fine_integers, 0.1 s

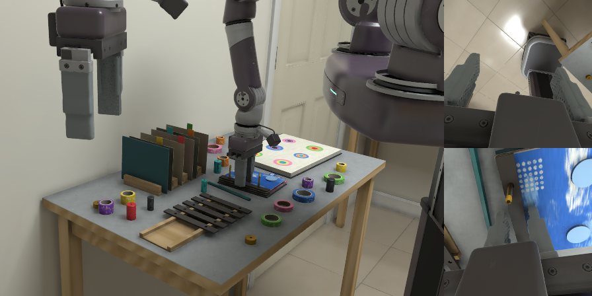R 292 -317 29, -1 1 -100, -48 -88 0, 27. L 466 339 361, 0 0 -100, 0 -100 0, 94. Base. Camera 284 873 515, 6 -95 -32, -99 -8 6
29228,-31741,2942,-30388,7694,160,2696,46572,33855,36102,31409,-1,-32,9400,0,0,0

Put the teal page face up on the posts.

29410,-31792,3762,-30387,7691,145,3196,46587,33859,36094,31407,-1,-16,9400,-1,0,1
